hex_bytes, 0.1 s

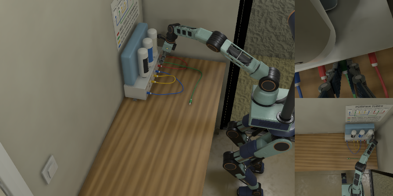R 22 1416 1768, -29 95 10, 28 -1 96, 14. Base. Camera 1472, -4 71 70, 100 6 0

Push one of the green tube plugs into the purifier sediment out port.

800800800800800800FFF800800800
